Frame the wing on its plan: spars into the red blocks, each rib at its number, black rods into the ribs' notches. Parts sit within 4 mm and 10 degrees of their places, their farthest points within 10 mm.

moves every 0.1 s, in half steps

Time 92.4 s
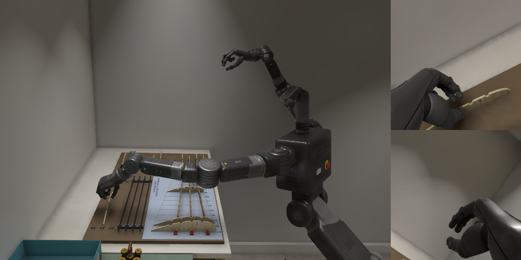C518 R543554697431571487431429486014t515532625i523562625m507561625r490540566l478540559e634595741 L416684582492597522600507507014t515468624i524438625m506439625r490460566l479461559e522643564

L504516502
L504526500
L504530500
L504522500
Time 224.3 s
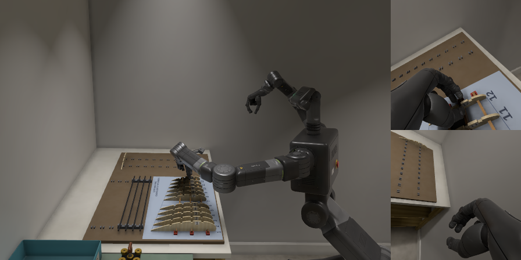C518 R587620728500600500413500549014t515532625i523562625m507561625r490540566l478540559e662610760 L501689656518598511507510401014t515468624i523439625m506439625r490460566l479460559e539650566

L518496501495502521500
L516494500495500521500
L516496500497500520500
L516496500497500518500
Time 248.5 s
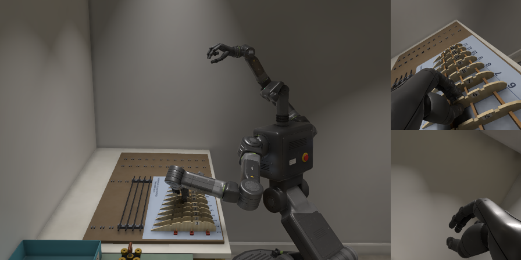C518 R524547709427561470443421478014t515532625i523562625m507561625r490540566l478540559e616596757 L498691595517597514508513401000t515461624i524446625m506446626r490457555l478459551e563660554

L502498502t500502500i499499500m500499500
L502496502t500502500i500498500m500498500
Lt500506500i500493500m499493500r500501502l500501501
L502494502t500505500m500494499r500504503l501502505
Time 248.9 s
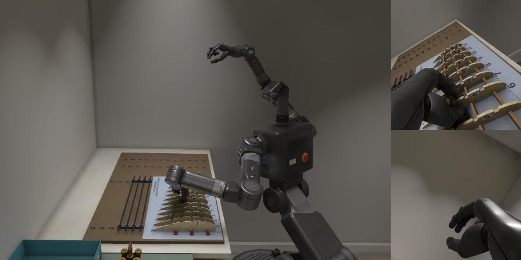C518 R524546709427561470443421478014t515532625i523562625m507561625r490540566l478540559e616596757 L498691595518597514508513401010t515466624i524441626m506440626r490458557l478459551e563660554

L502488502t500502501i500496500r500501505l500501504
L502480502m500499500r500501504l500501503
L506474501499500504500t500500501r500500506l500501505
L512470502497500506500
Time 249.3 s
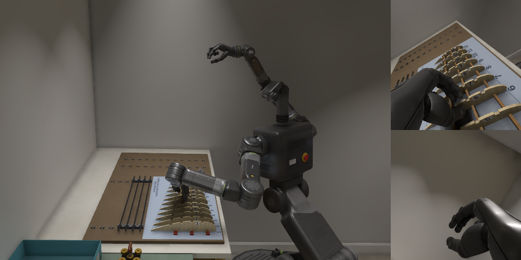C518 R524547709427561470443421478014t515532625i523562625m507561625r490540566l478540559e616596757 L499688595516598513507512401014t515467625i524439626m506438625r490460563l478461557e563659553

L522476502496500509500r500500504l501500503
L532486504495500513500t500500499
L536494503495500517500e548524503
L538496503493502517500e531568518
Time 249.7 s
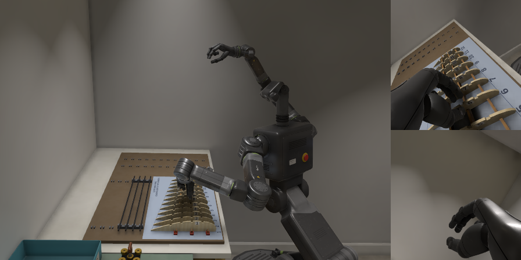C518 R524547709427561470443421478014t515532625i523562625m507561625r490540566l478540559e616596757 L504685595507599510506509401014t515467624i524439626m506438625r490459566l479461559e570660553

L528496503493502513500e499614536
L516498503497500507500e468628551
Le466588540
L502498502
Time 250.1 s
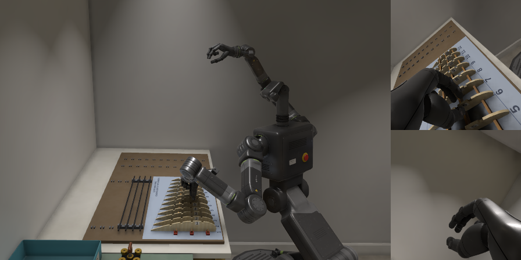C518 R524547709427561470443421478014t515532625i523562625m507561625r490540566l478540559e616596757 L507685595502600508506508400014t515468624i524439626m506438625r490459566l479461559e567680561

L502498502498500500500
hold
hold
Lt500496500i500506500m500505500
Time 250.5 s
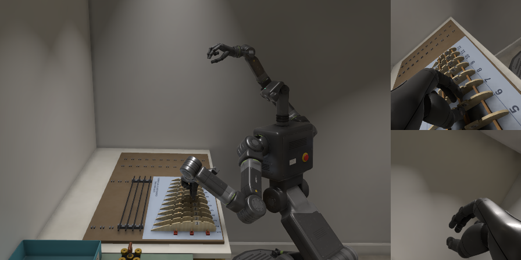C518 R524546709427561470443421478014t515532625i523562625m507561625r490540566l478540559e616596757 L507685595502600507506507400014t515467624i524439626m506438625r490459566l479461559e567681561

hold
Li500506500m500505500
Lt500496501i500506500m500505500
L502496502i500505500m500505500
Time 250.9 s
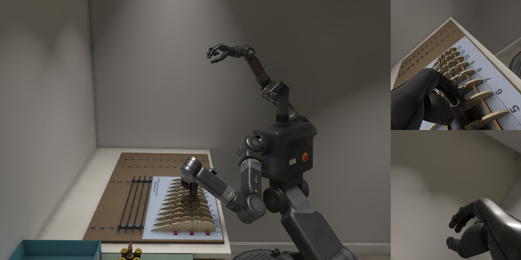C518 R524547709427561470443421478014t515532625i523562625m507561625r490540566l478540559e616596757 L507685595502600508506507400002t515463625i524446626m506445626r490459566l479461559e567681561

Lt500495500m500505500
L504496503500500502500t500495499i499504499m500502499e492514509
L506498503499500504500t501490497i499505498m500505498r500500499l500500499e484534521
L507498503t501490496i499505497m500505497r500500498l500500498e481538525
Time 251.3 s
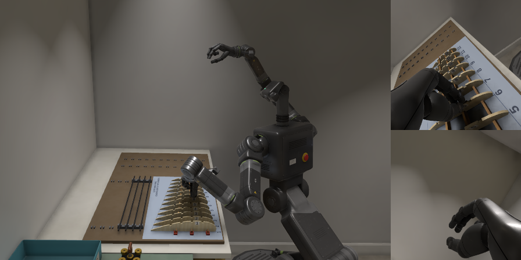C518 R524547709427561470443421478014t515532625i523562625m507561625r490540566l478540559e616596757 L508685595501600508506507400000t515458624i524450626m506449625r490459566l479461559e566683563

Lt501494498i499505499m500503499r500500497l501500497e487522516
Lt501490496i498507498m499505497r500500497
Lt501488496i498506498l500499498
Lt501487495i497508497m499506497r500499498
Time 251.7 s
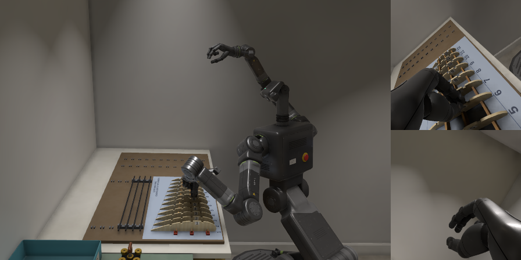C518 R524547709427561470443421478014t515532625i523562625m507561625r490540566l478540559e616596757 L508685595501600507506507400000t515457624i524451625m506449625r490460562l479461556e564686565

Lt502487495m500506497
Lt503485494i498507497m500507497
Lt503484494i498508497
Lt503483493m499508496
L500498502t503482492l500500499
L500500502t503481492i497509496m500509495r500500499
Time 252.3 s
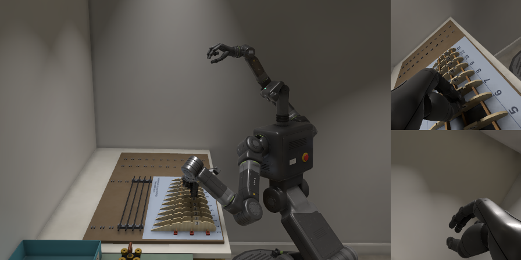C518 R524547709427561470443421478014t515532625i523562625m507561625r490540566l478540559e616596757 L508685595501600507506507400000t514456623i524452625m505450625r490459561l478460555e564686565

Lt504481492m500509495
Lt503480491
Lt503479490i496511495m498510494
Lt503479490r499500499
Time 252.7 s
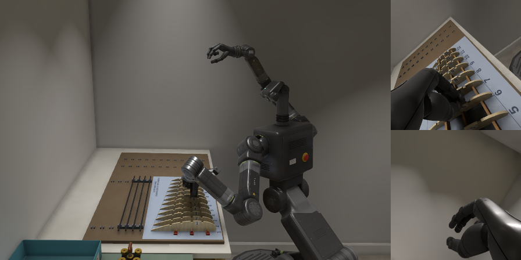C518 R524547709427561470443421478014t515532625i523562625m507561625r490540566l478540559e616596757 L508685595501600507506507400000t514455623i523452625m503450625r490459560l478460554e564686565

Lt504479490
Lt504487494i498506497m503506496r500500501l501500501
Lt503501499i500495500m503498499r500500503
Lt502512501i501489501m502490501r500500504l500500502
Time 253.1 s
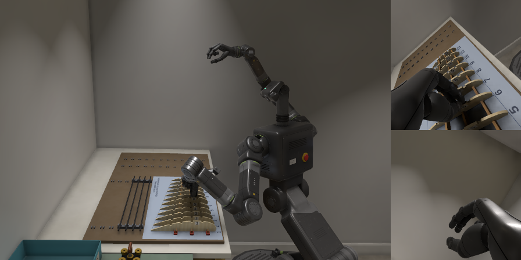C518 R524547709427561470443421478014t515532625i523562625m507561625r490540566l478540559e616596757 L508685595501600507506507400000t515456623i523448625m505448624r490459562l479460555e564686565

Lt500513502i501491500m501489501
Li500492500m501492501r500500502l500500502
Lr500500502
Lt500501500l500500502
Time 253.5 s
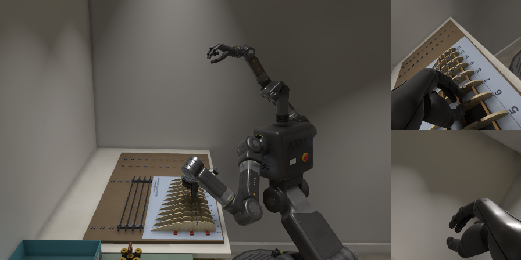C518 R524547709427561470443421478014t515532625i523562625m507561625r490540566l478540559e616596757 L508685595501600507506507400014t515468625i524439625m506439625r490459565l478460558e564686565

hold
L502502502498500498500r500501501
L504506503499502494500
L504506503l501501501
hold
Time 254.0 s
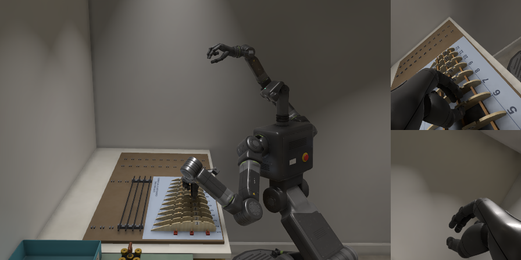C518 R524547709427561470443421478014t515532625i523562625m507561625r490540566l478540559e616596757 L508687595504600507505507400014t515467624i524438625m506439625r490460566l478460559e564686564

hold
hold
L500498502499500494500
L499500504500498488500e499476486
L497500504501498484500
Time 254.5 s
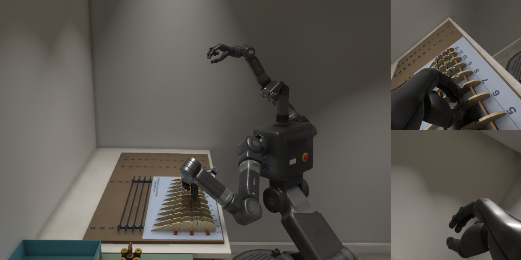C518 R524547709427561470443421478014t515532625i523562625m507561625r490540566l478540559e616596757 L508687595507600507505507400014t515467624i524438625m506439625r490460566l479461559e564684564

L498500502501500484500e500466480
L498500502501500484500
L498500502501500484500e495466483
L497500504501500484500
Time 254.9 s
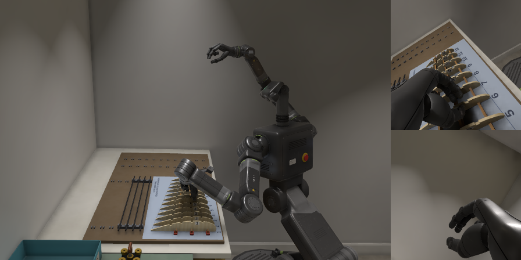C518 R524547709427561470443421478014t515532625i523562625m507561625r490540566l478540559e616596757 L508687595517598508506507400014t515467624i524438625m506439625r490460566l479461559e563679560

L498502502499500484500e495466485
L500510502501500486500e498472487
L500514502e504474489
L500512502501500496500e505490495
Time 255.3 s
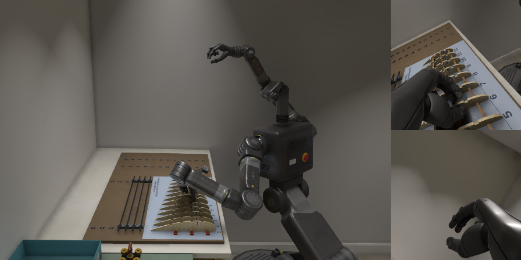C518 R524547709427561470443421478014t515532625i523562625m507561625r490540566l478540559e616596757 L508689595526596508507507400014t515467624i524438625m506439625r490460566l479461559e563673558

hold
hold
hold
L502496502t500497500i500503500m500503500
Lt500495500i500505500m500505500
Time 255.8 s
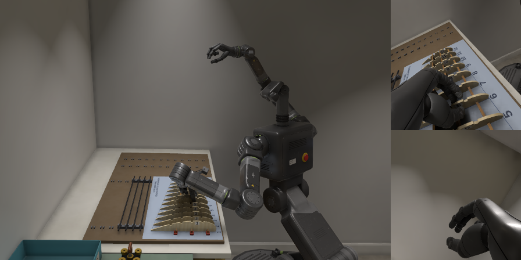C518 R524547709427561470443421478014t515532625i523562625m507561625r490540566l478540559e616596757 L508690596527596508507507400013t515467624i524439625m506439625r490460566l479461559e563673558

Lt500495500i500505500m500505500
Lt500495500i500505500m500505500
Lt500501500i500505500m500505500
Lt500501500i500505500m500505500
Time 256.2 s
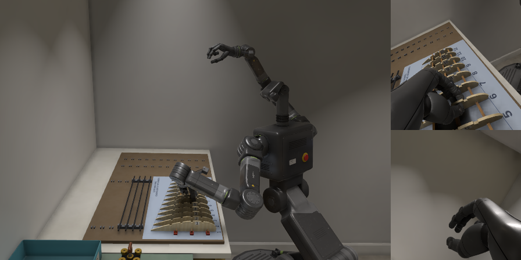C518 R524547709427561470443421478014t515532625i523562625m507561625r490540566l478540559e616596757 L508690596527596508507507400002t515463625i524445626m506446626r490460566l479461559e563673558

Lt501492497i499503498m500503498
Lt502479492i498508496m499507495r500500497l500500498
Lt504468485i497512493m499512492l501500497
Lt504468484i497514493m499514491r500500497
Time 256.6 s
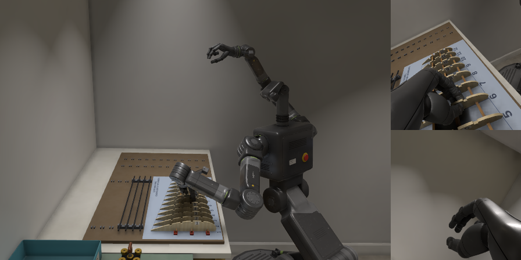C518 R524547709427561470443421478014t515532625i523562625m507561625r490540566l478540559e616596757 L508690595527596508507507400000t515461624i524447625m507447625r490460564l479461558e563673558

Lt504469485r500500497l501499497
L501502504r500500497
L501506504m502514492r500500497l500500498e507490495
L502510502r500500497l500500498e512484492
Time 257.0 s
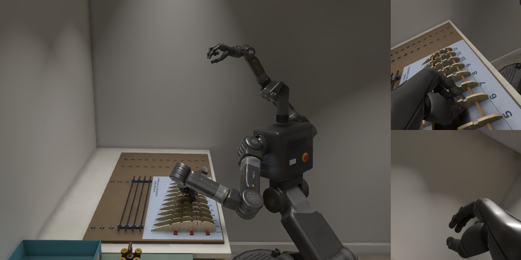C518 R524546709427561470443421478014t515532625i523562625m507561625r490540566l478540559e616596757 L508690596527596508507507400000t515460624i525448624m503447624r490460560l479460555e564672557

L502512502e514480490
L504516503r500499498l500499498e514484492
L504518503e511486494
L504514501e511486494
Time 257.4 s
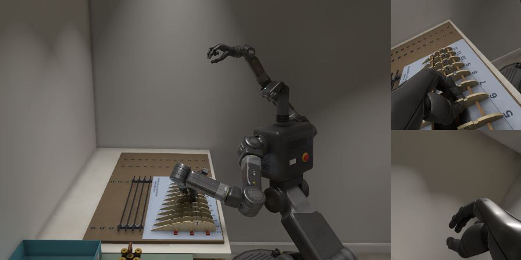C518 R524546709427561470443421478014t515532625i523562625m507561625r490540566l478540559e616596757 L508691596527596508507507400000t516460624i525447624m506447624r490459558l479459552e565668556

L502504500t503469484m499513493r500499499l500499499e509484494
L502500500e507488495
Le505492497
Lm501514492r499499499
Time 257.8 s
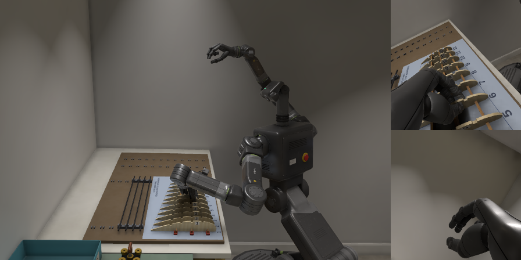C518 R524547709427561470443421478014t515532625i523562625m507561625r490540566l478540559e616596757 L508691596527596508507507400000t515460624i525447625m503447624r490459557l478459551e566666555

hold
hold
L502500502t503475488i496511495m500511494r500499499
L502498502t501490497i498504499m499505498e503482494
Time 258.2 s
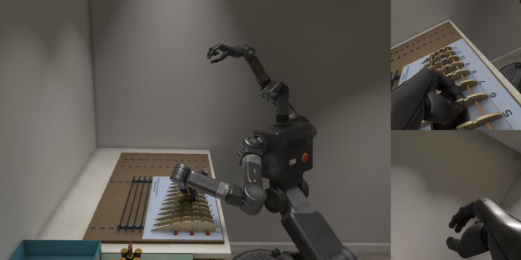C518 R524547709427561470443421478014t515532625i523562625m507561625r490540566l478540559e616596756 L508691596527596508507507400000t516460624i525447625m507447624r490458556l478458551e566666555

L502496502t500501500i500499500m499500500r500501500e503476493
Lm499499500r500501501e505474493
L502496502t500502499i501499499m499499499e501476494
Lt500502500i500498500m499498500e503478494
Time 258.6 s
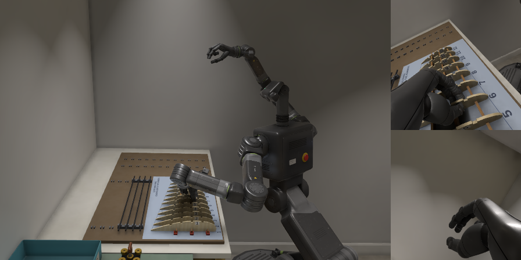C518 R524547709427561470443421478014t515532625i523562625m507561625r490540566l478540559e616596757 L508691596527596508507507400003t515462624i525445625m506445625r490458557l478458551e567661553

L500494502t500504500i500495500m500495500r500500501l500500501e503478494
L500494502t500504500i499495500r500502503e501482496
L500486502t500503500i499496500m501496500r500501506l501502505e501482496
L501476506i499498501m501498501l500501503
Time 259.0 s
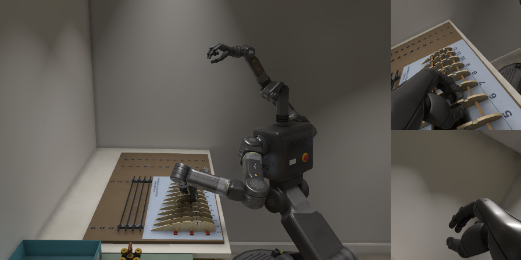C518 R524547709427561470443421478014t515532625i523562625m507561625r490540566l478540559e616596757 L508690596527596508507507400012t515467624i524440625m506440625r490460560l478459553e567657553

L498454520500498502500r500501503l501503504
L493440539500496502500r500500502l501502503
L484442576501494504500t500501501r500500502l501501503
L477456610503490505500r500500502
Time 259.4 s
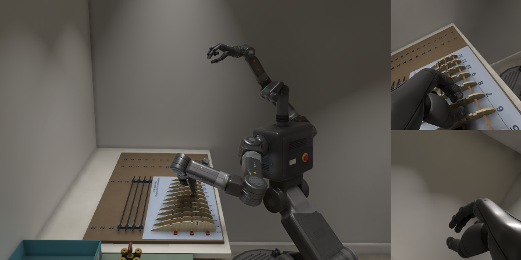C518 R524546709427561470443421478014t515532625i523562625m507561625r490540566l478540559e616596757 L507682600526596509509507401013t515467624i524439626m506439626r490460564l479462558e564654552

L473468633503490507500r500500502e444496506
L473472635503488507500l500499501e431492511
L472474637503488507500e422490516
L472474639505488507500
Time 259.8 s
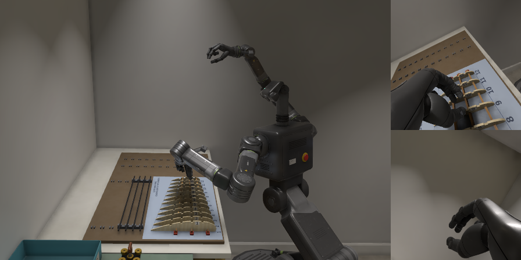C518 R524546709427561470443421478014t515532625i523562625m507561625r490540566l478540559e616596757 L501675627521597512516509402014t515468625i524439626m506439626r490460566l479461559e552652554

L474476640504488509500
L472476639504488509500
L472478639504488509500
L472480637505488507500e396474558
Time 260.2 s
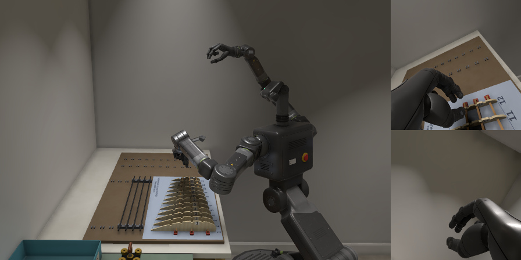C518 R524547709427561470443421478014t515532625i523562625m507561625r490540566l478540559e616596757 L496671653516598515522511403014t515468625i524439626m506439626r490460566l479461559e534646561

L472482639504488509500e393480569
L472486639502488509500
L472488639502488509500
L472490639502486509500
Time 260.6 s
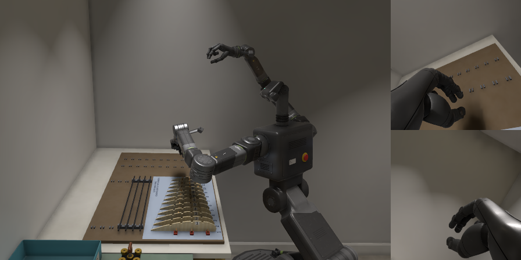C518 R523547709427561470443421478014t515532625i523562625m507561625r490540566l478540559e616596757 L491669675511598517528514405014t515468625i524439626m506439626r490460566l479461559e514642575

L471492641504486509500
L471494641504486509500
L472496639502488509500
L472498637502488511500
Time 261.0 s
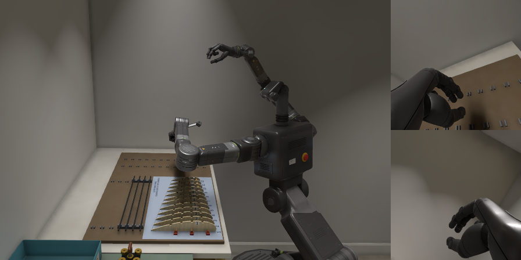C518 R523547710427561470443421478014t515532625i523562625m507561625r490540566l478540559e616596757 L484668705505598520535517408014t515468625i524439626m506439626r490460566l479461559e498639597

L470500639502488511500e453484632
L470502637502488511500
L470502637502486511500
L472506637502486511500
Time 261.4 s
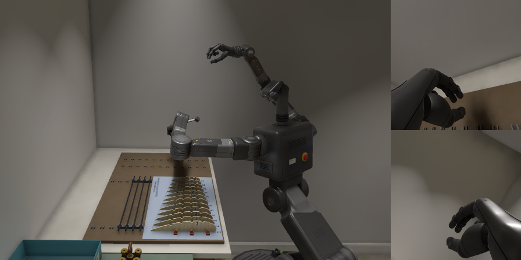C518 R523547710427561470443421478014t515532625i523562625m507561625r490540566l478540559e616596757 L479668728499598520540519410014t515468625i524439626m506439626r490460566l479461559e491637621

L472506639502486511500
L471506635500488510500e506494640
L472504627500488508500e516492631
L475506611502490509500e521496614
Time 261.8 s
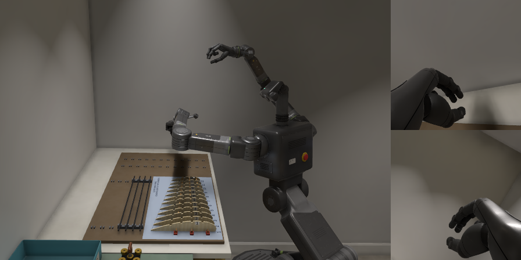C518 R523547710427561470443421478014t515532625i523562625m507561625r490540566l478540559e616596757 L474670754492598520546521414014t515468625i524439626m506439626r490460566l479461559e491636647

L484514576503492507500
L490524543
L493518513
L498508502
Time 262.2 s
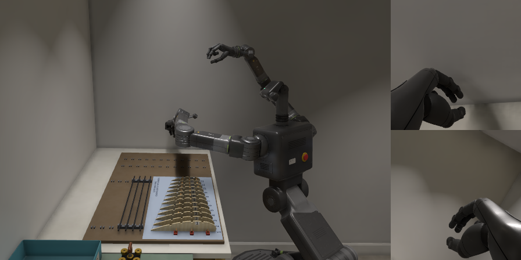C518 R523547710427561470443421478014t515532625i523562625m507561625r490540566l478540559e616596756 L471673767489597521549523416014t515468625i524439626m506439626r490460566l479461559e494638658

hold
L502498500500500502500
L502498500
B500500502
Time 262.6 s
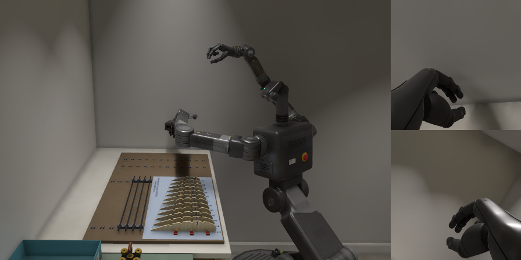C518 R523547710427561470443421478014t515532625i523562625m507561625r490540566l478540559e616596756 L470674768488597521549524416014t515468625i524439626m506439626r490460566l479461559e494638658

B500500508
B500500517
B500501527
B500501536
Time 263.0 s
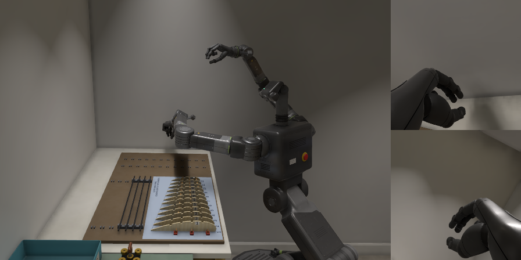C518 R521547705428561466444421476014t515532625i523562625m507561625r490540566l478540559e611596756 L466674761487597520553524418014t515468625i524439626m506439626r490460566l479461559e494638652

B499501545
B499501553
B499502560
B500502566
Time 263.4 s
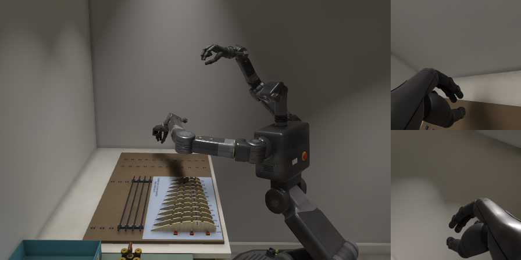C518 R516547692433561458447421469014t515532625i523562625m507561625r490540566l478540559e597596752 L454674740485597519562524425014t515468625i524439626m506439626r490460566l479461559e496638633

B500502572
B500501577
B499502581
B499502583
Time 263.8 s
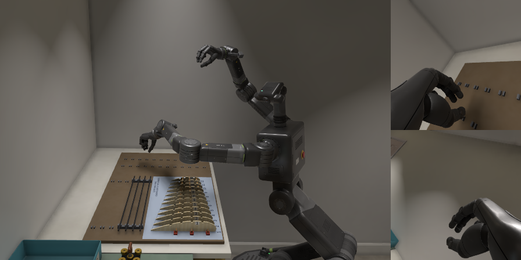C518 R510547664445561443456421457014t515532625i523562625m507561625r490540566l478540559e576596744 L439674696481597514578524443014t515468625i524439626m506439626r490460566l479461559e504638605

B499502584
B499502585
B499502586
B499502585
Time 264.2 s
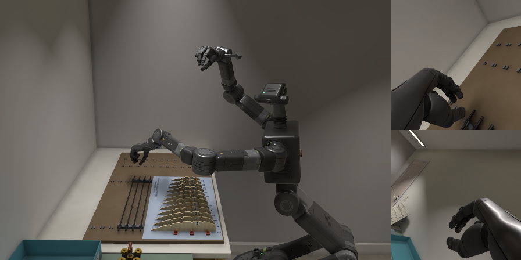C518 R512547639459561433467421449014t515532625i523562625m507561625r490540566l478540559e557596729 L435674655478597510589524461014t515468625i524439626m506439626r490460566l479461559e520638577

B500502582
B500502578
B499501573
B499501568
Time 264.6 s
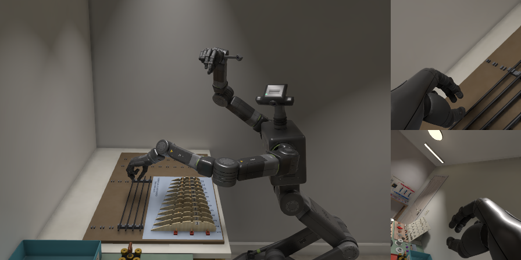C518 R519547610477561424481421442014t515532625i523562625m507561625r490540566l478540559e542596711 L441674605476597504596524485014t515468625i524439626m506439626r490460566l479461559e541638555

B499502560
B500502554
B500501546
B500500538
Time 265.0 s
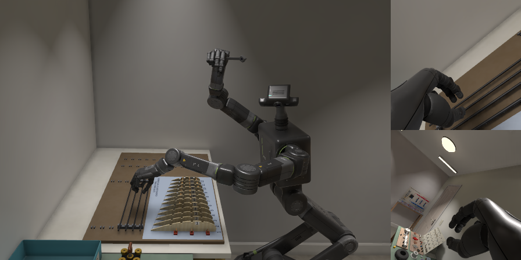C518 R528547595488561422490421440014t515532625i523562625m507561625r490540566l478540559e534596697 L451674579476597501597524499014t515468625i524439626m506439626r490460566l479461559e558638542

B500501529
B500501519
B500500510
hold
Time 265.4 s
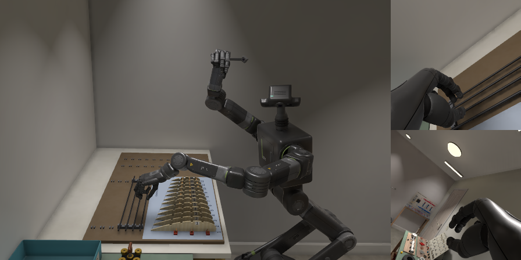C518 R532547588495561421494421439014t515532625i523562625m507561625r490540566l478540559e532596691 L457674566476597499597524506014t515468625i524439626m506439626r490460566l479461559e566638538

hold
hold
hold
hold
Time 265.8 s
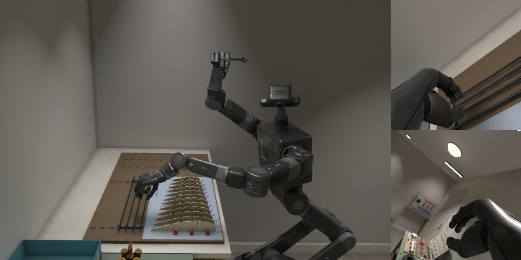C518 R532547588495561421494421439014t515532625i523562625m507561625r490540566l478540559e532596691 L457674566476597499597524507014t515468625i524439626m506439626r490460566l479461559e566638538

E497500
E482500
E453500
E418500
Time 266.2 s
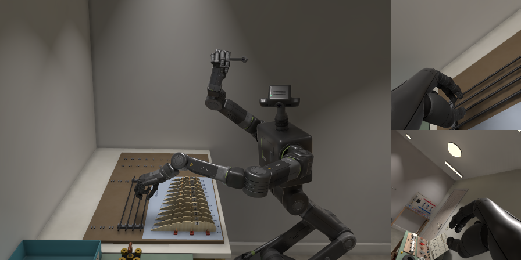C518 R533547588495561421494421439014t515532625i523562625m507561625r490540566l478540559e532596691 L457674566476597499597524507014t515468625i524439626m506439626r490460566l479461559e566638538

E386500
E364500
E354500
E357500
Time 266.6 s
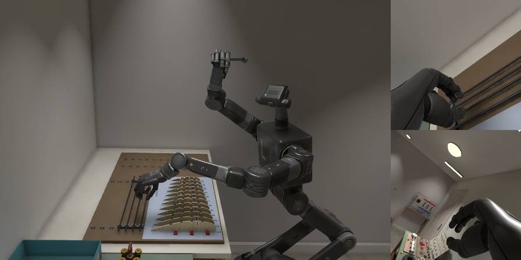C518 R532547588495561421494421439014t515532625i523562625m507561625r490540566l478540559e532596691 L457674566476597499597524507014t515468625i524439626m506439626r490460566l479461559e566638538

E372500
E400500
E437500
hold
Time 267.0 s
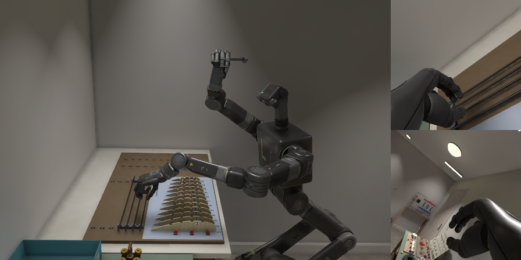C518 R532547588495561421494421439014t515532625i523562625m507561625r490540566l478540559e532596691 L457674566476597499597524507014t515468625i524439626m506439626r490460566l479461559e566638538

hold
hold
hold
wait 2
R492514510502506498500 L502498502
